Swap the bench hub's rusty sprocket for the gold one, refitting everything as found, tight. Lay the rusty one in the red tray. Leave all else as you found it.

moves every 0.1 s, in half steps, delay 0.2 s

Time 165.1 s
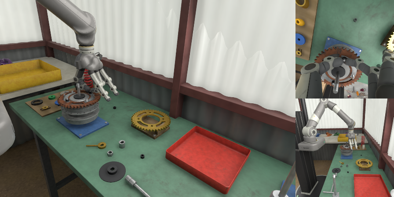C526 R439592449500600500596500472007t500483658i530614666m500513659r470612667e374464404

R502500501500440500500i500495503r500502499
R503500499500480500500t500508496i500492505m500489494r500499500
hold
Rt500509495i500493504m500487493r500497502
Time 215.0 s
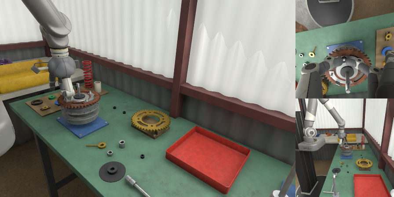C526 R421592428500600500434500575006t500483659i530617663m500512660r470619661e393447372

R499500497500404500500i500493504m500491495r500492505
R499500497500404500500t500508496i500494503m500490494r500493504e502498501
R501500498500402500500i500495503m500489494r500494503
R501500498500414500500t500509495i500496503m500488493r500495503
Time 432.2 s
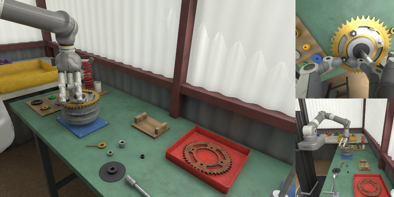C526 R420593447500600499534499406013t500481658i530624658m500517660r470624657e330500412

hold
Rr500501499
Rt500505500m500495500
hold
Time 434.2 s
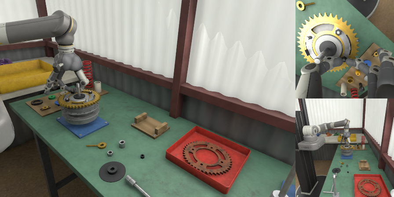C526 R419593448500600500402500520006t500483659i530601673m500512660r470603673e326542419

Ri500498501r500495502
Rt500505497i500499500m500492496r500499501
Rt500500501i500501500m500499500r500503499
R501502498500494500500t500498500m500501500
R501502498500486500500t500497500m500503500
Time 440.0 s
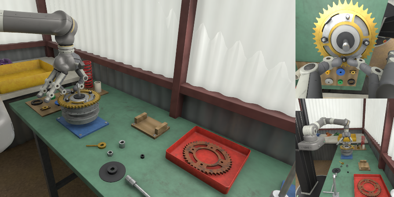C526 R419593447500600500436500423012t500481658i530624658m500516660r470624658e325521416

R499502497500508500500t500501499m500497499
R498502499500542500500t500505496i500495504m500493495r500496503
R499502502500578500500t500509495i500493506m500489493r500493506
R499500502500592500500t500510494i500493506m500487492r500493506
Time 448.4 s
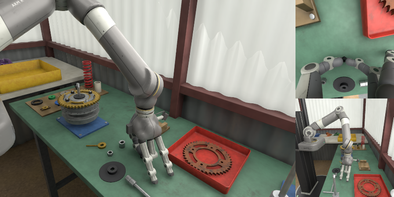C526 R501625385500600500556500417006t500483658i530618663m500512660r470615666e432494418

R491430505500476500500i500493505m500485491r500492505
R475422518500462500500i500493504
R456424534499450502500i500494503r500497502
R440438547499448502500i500498501r500497501e422438479
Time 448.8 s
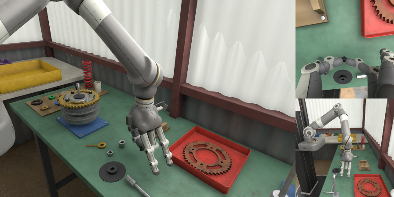C526 R500614386501600500564500423006t500483659i530608670m500512661r470609670e427486415

R427458552499450502500i500496502
R422466559497452501500
R422468559500454500500r500495502
R422468559499454502500i500497501r500494503
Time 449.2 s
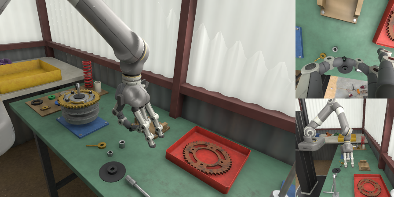C526 R490602394501600500585500448006t500483659i530603673m500512661r470603673e411471410

R423468557499454502500
R423470557499454502500i500497501r500496502e437468459
R423468557499454502500t500510494i500496501e441472459
R423468557499454502500e450472454
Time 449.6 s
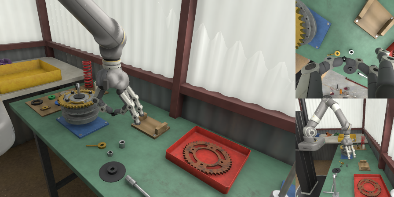C526 R470593408501600500599499486006t500483659i530598675m500512661r470597675e394461401

R422470559499452502500e460474451
R423472557499452502500e469478455
R429480553501452503500e478484465
R451508536501458503500e493496491
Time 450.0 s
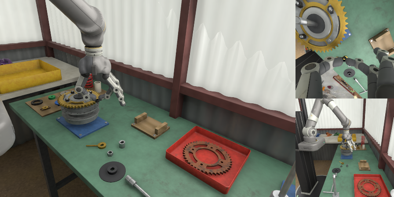C526 R455587419501600500598499518006t500483659i530594676m500512661r470595676e382455390

R475532520500466500500
R490526509500482500500
R497508501
hold
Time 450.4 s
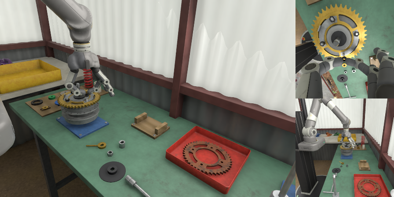C526 R442586429501600500586500550006t500483659i530594676m500512661r470595676e379453387

hold
R499502502
R499504502
R500508500
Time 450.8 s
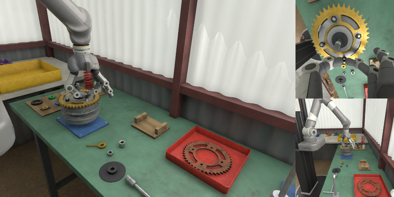C526 R441588430501600500584500555006t500483659i530594676m500512661r470595676e380454388

R500510500
R500506500500498500500
hold
hold
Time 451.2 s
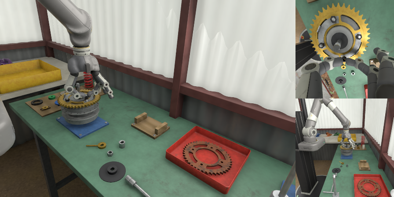C526 R441590430500600500584500554006t500483659i530594676m500512661r470595676e380454389

R500506500
R500510500500506500500
R503508499500532500500
R503502499500558500500
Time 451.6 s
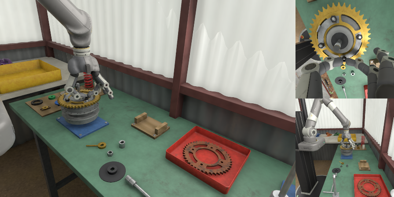C526 R441591430500600500583500555006t500483659i530594676m500512661r470595676e380454390

R501502498500570500500
R501502498500574500500e464522529
R501502498500574500500
R501502498500568500500
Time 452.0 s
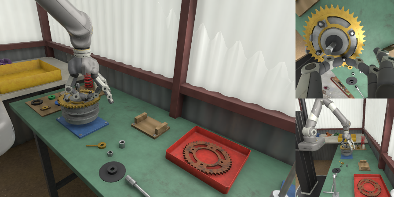C526 R441591430500600500596500528006t500483658i530594676m500512661r470595676e376457393

R501502498500542500500
hold
hold
Rt500507496m500489494
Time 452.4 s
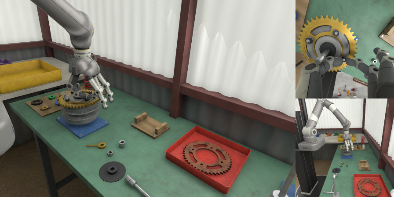C526 R441592430500600500597500475006t500483658i530594676m500512661r470595676e370461398

R500502500500498500500t500503498m500496498
R500502500500492500500t500499500m500501500
R500502500500478500500t500498500m500502500
R500502500500444500500t500496500m500504500
R500502500500410500500e540474471
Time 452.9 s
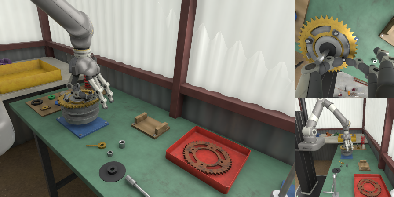C526 R441592430500600500597500477006t500483658i530594676m500512661r470595676e370461398

R500500500500394500500t500498500i500502499m500504500r500502499
R499498502500392500500t500500499i500514493m500502500r500515492
R499498502500392500500t500501500i500517491r500519489
R500500500500392500500t500501500i500520488r500522486e534486475
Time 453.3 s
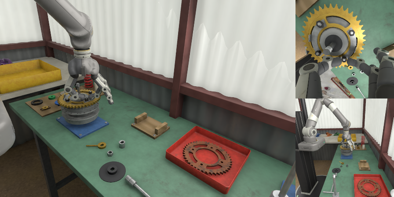C526 R441592430500600500596500527013t500480658i530594676m500516661r470595676e378456392

R497500501500392500500i500514490r500516489
R497500501500392500500i500511492r500510492
R500500500500394500500i500508494r500505495
R498500499500400500500r500504496
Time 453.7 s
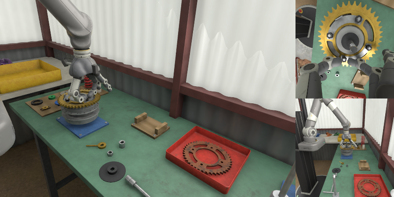C526 R441592430500600500544500590014t500480658i530613666m500517661r470616664e387452386

R498500499500438500500i500503497r500503497
Rr500503497
Ri500502499
Rr500503497
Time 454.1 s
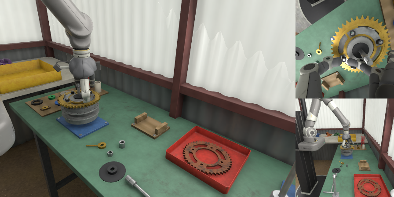C526 R440592430500600501469500595014t500480658i530623658m500517661r470620661e393450382

Rt500504500m500495500r500506494
Rt500505500m500494500
R502498501500502500500t500505500
R502498501500508500500t500499499m500494499
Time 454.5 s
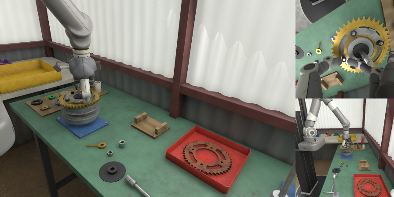C526 R440592430500600501467500594012t500481658i530625657m500517661r470618663e393450382

R500500500500520500500t500502498i500499501m500496497r500505495e489502511
R500502500500556500500t500503497i500496503m500495496r500503497
R502502501500592500500t500505498i500495504m500495497r500502499
R503502499500606500500i500494505m500494497r500501499
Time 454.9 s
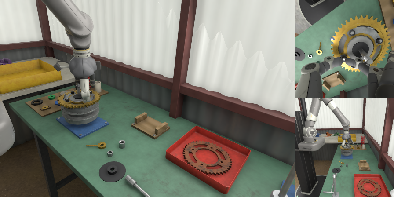C526 R440592430500600501474499597006t500482658i530625657m500512661r470619662e392451383

R500500500500608500500t500505498i500492506m500493497r500499500e467514523
R500500500500608500500i500492506m500492496r500497502
R500502500500608500500t500506497i500492506m500491496r500493505
R501502498500608500500i500493505m500491495r500492506e457522532
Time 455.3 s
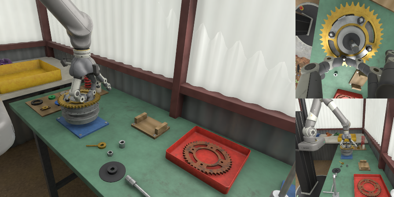C526 R441592430500600500548500587006t500483658i530618663m500512660r470618662e386452387

R501502498498608499500t500507496i500494504m500490495r500492505
R501502498498606499500i500495503m500489494r500493504
R500502500500600500500t500508496i500496502m500488494r500494503
R500502500501562498500t500508495i500495502m500488493r500494504
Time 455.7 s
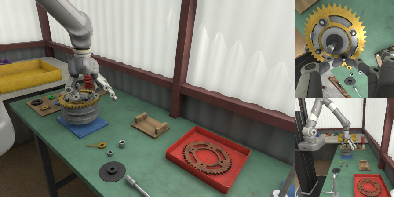C526 R441592429500600500597500522006t500483658i530609669m500512660r470610668e376457394

Rt500509495i500495503m500487493r500494503
Ri500494503m500486492r500494503
Ri500495503r500495503
Rt500507496m500489494r500498501
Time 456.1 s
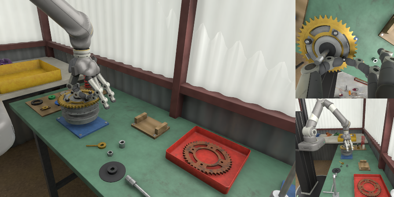C526 R441592429500600500597500474006t500483658i530603672m500512660r470603672e370461398

Rt500502499i500501499m500496498r500501500
Rt500499500i500504498m500501500r500502498
R500502500500490500500t500498500m500502500
R500502500500476500500t500496500m500504500
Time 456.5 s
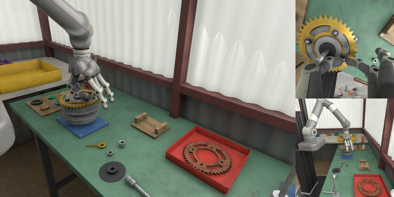C526 R441592429500600500597500474006t500483658i530599674m500512660r470599674e370461398

R500500500499442502500t500497500r500501500e526484485
R500500500499410502500t500499500i500506496m500503500r500507497
R501500503500394500500i500514491r500515491
R499498502500392500500t500501500i500516489r500517489
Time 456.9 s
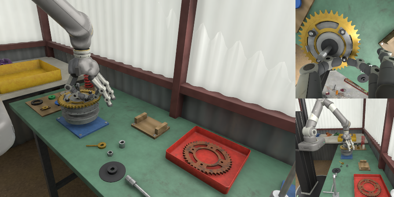C526 R441592430500600500600500507013t500480658i530603673m500516660r470601673e373459396

R499498502500392500500i500513491r500514490e540480471
R499500502500392500500i500509493r500510492
R500500500500394500500i500506495r500506495
R498500499500394500500r500504497
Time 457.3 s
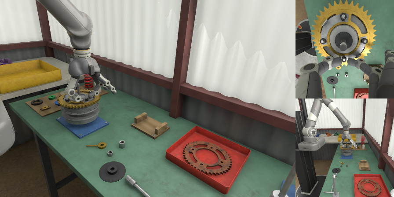C526 R441592430500600500562500579013t500480658i530620661m500517660r470619661e383454389

R498500499500392500500e525492482
R498500499500400500500i500501499
R500500500500440500500
R501500498500480500500
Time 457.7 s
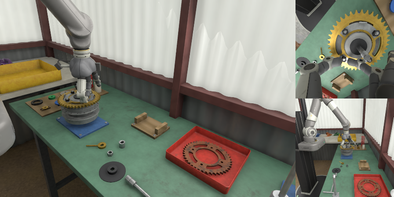C526 R440592430500600500484500599013t500480658i530624658m500517660r470625657e390451384

hold
hold
Rt500504500m500495500
R500500500499504502500t500505500
R500498500500510500500t500505500m500494500
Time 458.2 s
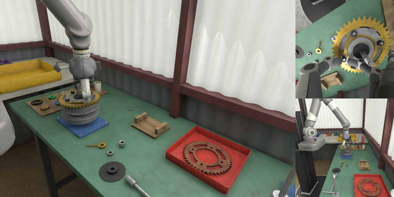C526 R440592430500600500466500594013t500480658i530624657m500517660r470624657e392450382

R499500502500520500500t500500499m500498500
R499500502500556500500t500503498i500498502m500495497r500499501
R502502501500592500500t500503497i500495504r500497502e475508518
R502502501500606500500t500505497i500493506m500494497r500496503
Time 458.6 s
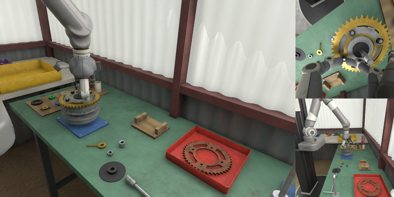C526 R440592430500600500474500597007t500483659i530624657m500513661r470624657e392451382

R502500501500606500500i500492506r500496504
R503500499500608500500i500492506m500493496r500492506e463514526
R501502498500608500500t500506497i500493505m500492496
R501502498500608500500i500493505r500493505
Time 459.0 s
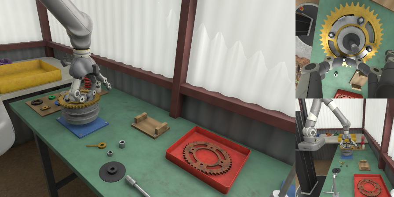C526 R441592430500600500548500587006t500483658i530618663m500512660r470620660e386452386

R501502498500608500500t500507496i500494504m500491495r500492505e453524535
R501502498498606499500i500494504m500490495r500492505
R501502498498598499500i500495503m500489494r500493505
R500500500500562500500t500508496i500495503r500494503
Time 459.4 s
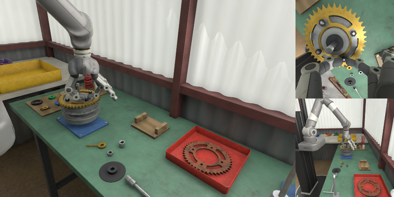C526 R441592430500600500595500532006t500483658i530611668m500512660r470613666e377457393

Rt500509495i500495502m500488493r500495503
Ri500495502m500487493r500496502
Ri500495502m500486492r500496502
Rt500507496m500489494
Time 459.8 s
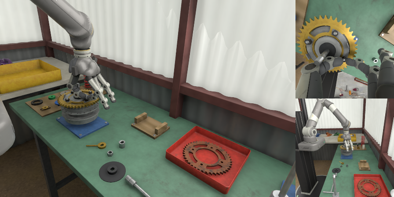C526 R441592429500600500597500474006t500483658i530603672m500513660r470603672e370461398

Rt500502499i500501500m500496498r500501500
R500502500500498500500t500499500i500503499m500501500r500503499
R500502500500492500500t500498500m500502500
R500500500500478500500t500496500m500504500
R500500500500444500500t500497500
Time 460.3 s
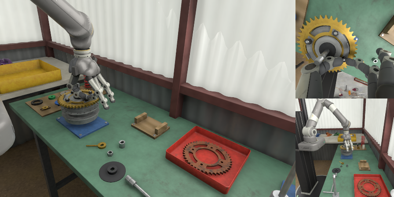C526 R441592429500600500597500475006t500483658i530601673m500513660r470602673e371461398

R500500500500410500500i500505497m500503500r500505497e538476470
R502500501500394500500t500500499i500513492r500513491
R499500502500392500500i500516490r500514490
R499498502500392500500t500501500i500514490r500515489
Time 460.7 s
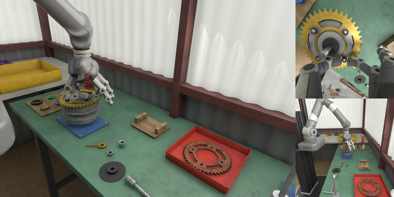C526 R441592430500600500599500516013t500480658i530603672m500516660r470604672e376457394

R498498499500392500500i500510492r500510492e534484475
R497500501500392500500r500507495
R497502501500392500500
R500500500500392500500i500505496r500502498
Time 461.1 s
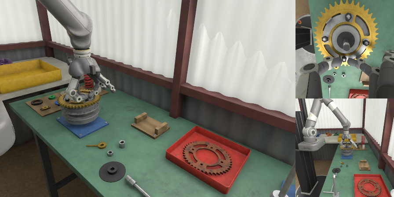C526 R441592430500600500562500578013t500480658i530619662m500517660r470619661e385453387

R501498498500402500500i500505496
R500500500500440500500i500503497
R500500500500480500500
Ri500502498
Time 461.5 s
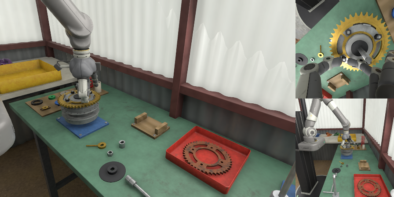C526 R440592430500600500475500597013t500481658i530624658m500517660r470624657e392450382

hold
hold
hold
Rt500505500i500502498m500495500
R498500499500502500500
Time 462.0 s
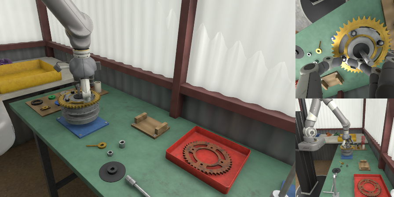C526 R440592430500600500467500594013t500481658i530623659m500517660r470624657e393450382

R500500500500508500500t500505500m500495500
R500500500500522500500t500499499m500494499e490504509
R499502502500556500500t500502498i500502498m500497498r500500501
R500502500500590500500t500503498i500500499m500495497r500496503
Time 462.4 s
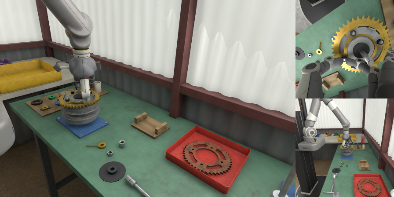C526 R440592430500600500469500595007t500483659i530622659m500513661r470624657e393450382

R501502498500606500500t500505498i500499501m500495497r500494505
R503502499500610500500i500498502m500494497r500493506e466512525
R501502498500608500500t500505497i500498501m500493496r500494505
R501502498500606500500t500506497i500497502m500492496r500493505
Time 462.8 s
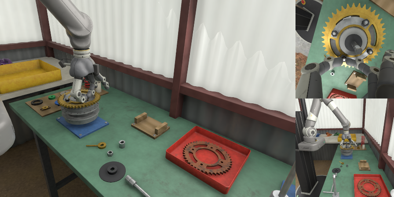C526 R441592430500600500529500596006t500483658i530619662m500513660r470621660e388452385

R501502498500608500500i500497502m500491496r500492506e457520532
R501502498500608500500i500493505m500490495r500492505
R501502498500608500500t500507496i500492505m500489494r500492505
R501502498500600500500i500492505r500494504e448534537
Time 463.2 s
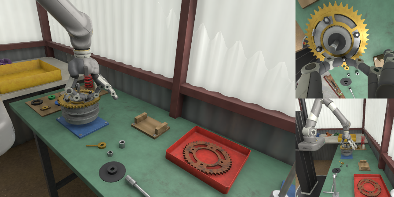C526 R441592430500600500594500533006t500483658i530616664m500513660r470612667e380455391

R501500498498562499500t500508496i500493504m500488494r500494503
Rt500508495i500492504m500487493r500495503
R500502500500502500500t500509495i500492504m500486492r500495503
Ri500493504r500495502
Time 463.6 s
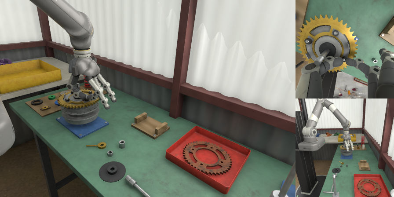C526 R441592429500600500597500474006t500483658i530606670m500513660r470603672e370461398

Ri500495503m500485491r500495502
Rt500507496m500489494r500497501
R500502500500498500500t500502499i500501499m500496498r500502500
R500502500500496500500t500499500i500503498m500501500r500504499
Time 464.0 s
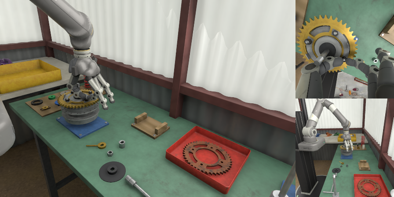C526 R441592429500600500597500474006t500483658i530599674m500513660r470598674e370461398

R500502500500490500500t500498500m500502500r500503499
R500502500500478500500t500496500m500504500
R500500500500444500500
R500500500500410500500t500498500
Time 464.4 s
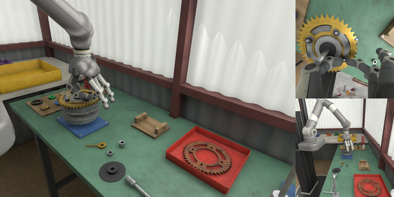C526 R441592429500600500598500480008t500482658i530600673m500514660r470601674e371461398

R502498501500394500500t500500499i500512493r500511493
R501498503500392500500t500501500i500515491r500516490
R499500502500392500500t500501500i500515491r500516489e537482474
R497500501500392500500i500512492r500513490
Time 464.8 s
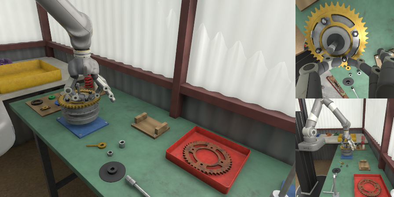C526 R441592430500600500588500547013t500480658i530606670m500517660r470606671e379456391

R497500501500392500500i500510493r500509493
R500500500500394500500i500506495r500506495
R500500500500394500500i500503497e526492485
R498498499500400500500
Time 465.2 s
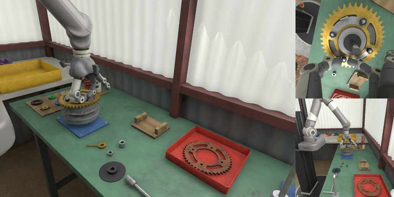C526 R440592430500600500524500597013t500481658i530622659m500517660r470623659e388452386

R498500499500440500500i500502498
R501500498500480500500i500504496
R500500500
hold
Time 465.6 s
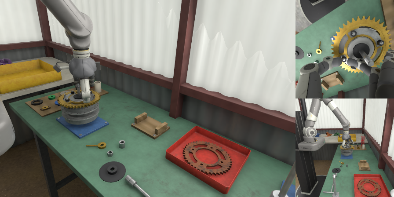C526 R440592430500600500467500594013t500481658i530622660m500517660r470624657e393450382

Rt500504500i500503497m500495500
Rt500505500
R500500500500504500500t500505500m500495500
R500500500500510500500t500500499m500498500
R499500502500520500500t500503498i500502498m500494497r500498501
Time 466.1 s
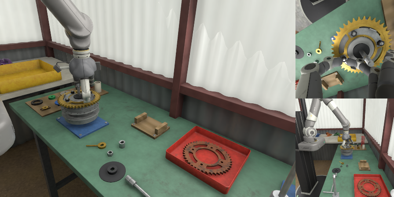C526 R440592430500600500467500594008t500482658i530621660m500514660r470624657e393450382

R500502500500556500500i500500499r500496504
R502502501500592500500t500504498i500499500r500494505e477508519
R503502499500604500500i500499500m500494497r500493505
R501502498500608500500t500505497i500501499m500493496r500494505e467512523
